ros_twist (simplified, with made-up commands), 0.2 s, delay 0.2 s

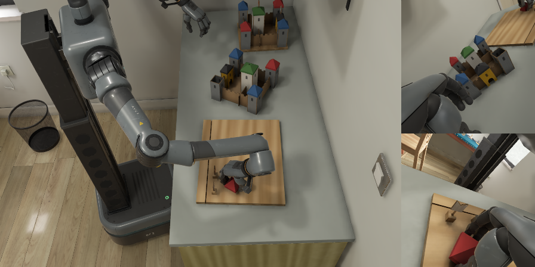R 393 -503 34, 0 0 -100, -61 80 0, 44, tips 17 16 123, 26 77 125, 6 76 125, -13 40 64. L 488 231 192, 1 0 -100, -67 74 0, 45, tips 17 -16 123, 26 -78 124, 6 -78 124, -15 -78 121. Base. Camera 155 -1202 1232, 13 63 -77, 95 -29 -8

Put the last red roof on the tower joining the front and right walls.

right_twist: {linear: {x: 0.002, y: 0.001, z: 0.056}, angular: {x: 0.00, y: 0.00, z: 0.00}}
right_gripper: {position: 0.030}
right_thumb: {thumb_x: 0.000, thumb_y: 0.000, thumb_z: 0.000}
right_index: {index_x: 0.000, index_y: 0.000, index_z: 0.000}
right_middle: {middle_x: 0.000, middle_y: 0.000, middle_z: 0.000}
right_ring: {ring_x: 0.000, ring_y: 0.000, ring_z: -0.009}
left_twist: {linear: {x: 0.000, y: 0.000, z: 0.000}, angular: {x: 0.00, y: 0.00, z: 0.00}}
left_gripper: {position: 0.046}
left_thumb: {thumb_x: 0.000, thumb_y: 0.000, thumb_z: 0.000}
left_index: {index_x: 0.000, index_y: 0.000, index_z: 0.000}
left_middle: {middle_x: 0.000, middle_y: 0.000, middle_z: 0.000}
left_ring: {ring_x: 0.000, ring_y: 0.000, ring_z: 0.000}
cmd_vel: {linear: {x: 0.000, y: 0.000}, angular: {z: 0.00}}
